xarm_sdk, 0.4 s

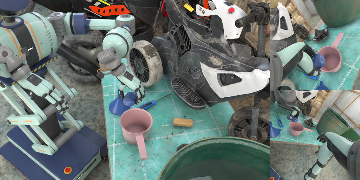R 419 -151 303, 0 0 -100, 97 25 0, 96, tips 15 -25 116, 21 118 117, 4 118 118, -12 119 114. L 580 129 194, -3 0 -100, -96 -29 3, 50, tips 15 -14 124, 21 -78 126, 4 -79 125, -13 -78 121. Camera 1019 -464 931, -42 60 -68, 81 58 1
right.set_servo_cartesian([418.7, -151.1, 303.2, -179.9, 0.1, 104.8])
right.set_gripper_position(850)
right.move_thumb(15.3, -24.6, 116.1)
right.move_index(20.7, 117.9, 116.8)
right.move_middle(3.6, 118.3, 118.1)
right.move_ring(-12.3, 118.7, 114.1)
left.set_servo_cartesian([580.0, 129.5, 193.6, 178.3, 0.4, -73.0])
left.set_gripper_position(439)
left.move_thumb(14.8, -13.7, 124.2)
left.move_index(20.9, -77.9, 125.5)
left.move_middle(3.5, -78.7, 125.2)
left.move_ring(-12.7, -78.4, 121.5)

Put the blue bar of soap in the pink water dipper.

right.set_servo_cartesian([418.8, -151.1, 303.1, -179.9, 0.1, 104.8])
right.move_thumb(15.4, -24.8, 116.0)
right.move_middle(3.6, 118.3, 118.2)
right.move_ring(-12.2, 118.2, 114.5)
left.set_servo_cartesian([613.5, 111.5, 172.0, 179.3, 0.2, -55.6])
left.set_gripper_position(307)
left.move_thumb(14.6, -30.6, 121.5)
left.move_index(20.2, -68.9, 124.4)
left.move_middle(3.8, -73.6, 124.2)
left.move_ring(-12.4, -76.1, 120.8)
